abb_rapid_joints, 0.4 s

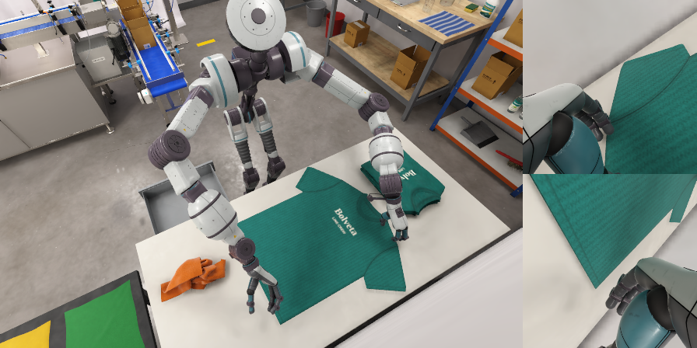R joints -52 139 35 78 25 -11 1, 954 -428 911, 75 -50 -43, 28 84 -47, 60, tips 22 18 153, 30 98 155, 6 98 154. L joints 83 39 -67 76 44 -57 41, 910 255 837, 0 0 -100, -100 -1 0, 60, tips 22 -18 153, 30 -98 154, 6 -99 154. Torso joints 477. Base. Camera 1179 -477 2094, -54 23 -81, 44 89 -5
T_ROB_R: MoveAbsJ [-51.9,139.1,34.9,77.9,25.0,-10.9,1.3], vmax, fine, tool0;
T_ROB_R: g_MoveTo 60.0;
T_ROB_R: Set_thumb [21.5,17.8,153.5];
T_ROB_R: Set_index [29.7,98.0,154.7];
T_ROB_R: Set_middle [5.9,98.4,154.3];
T_ROB_L: MoveAbsJ [83.0,39.0,-67.2,76.2,43.6,-57.3,40.9], vmax, fine, tool0;
T_ROB_L: g_MoveTo 60.1;
T_ROB_L: Set_thumb [21.6,-17.7,153.1];
T_ROB_L: Set_index [29.7,-98.0,154.4];
T_ROB_L: Set_middle [6.0,-98.5,154.2];
Set_torso [477.0];
Set_base [0.0,0.0,0.0];

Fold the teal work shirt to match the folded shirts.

T_ROB_R: MoveAbsJ [-53.0,139.6,37.8,76.4,48.1,-16.1,19.0], vmax, fine, tool0;
T_ROB_R: Set_thumb [21.5,17.5,153.5];
T_ROB_R: Set_index [29.7,97.9,154.8];
T_ROB_R: Set_middle [6.0,97.9,154.3];
T_ROB_L: MoveAbsJ [83.1,39.0,-67.2,76.2,43.5,-57.3,41.0], vmax, fine, tool0;
T_ROB_L: g_MoveTo 60.6;
T_ROB_L: Set_thumb [21.6,-17.4,152.9];
T_ROB_L: Set_middle [6.0,-98.1,154.1];
